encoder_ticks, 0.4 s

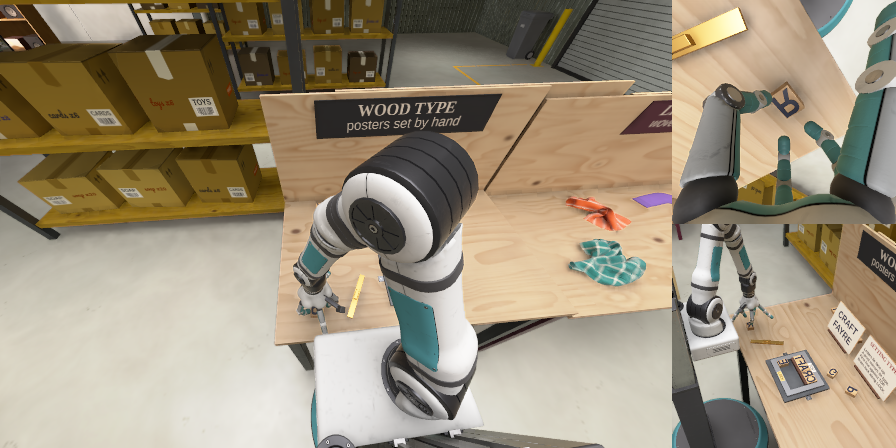R joints -41 17 142 -1 21 -42, 304 211 70, 0 -1 -100, 11 99 -1, 56, tips 0 -36 147, 113 -37 129, 21 29 146, -21 29 147, -111 -36 131. Torso joints 743. Base. Camera 17 180 834, 64 -7 -77, -11 -99 0
1583,2242,3663,2038,2289,1572,56,0,-36,147,113,-37,129,21,29,146,-21,29,147,-111,-36,131,743,0,0,2048

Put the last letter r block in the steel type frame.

1575,2265,3656,2054,2272,1549,57,0,-36,147,113,-37,129,21,29,146,-21,29,147,-113,-37,129,743,0,0,2048
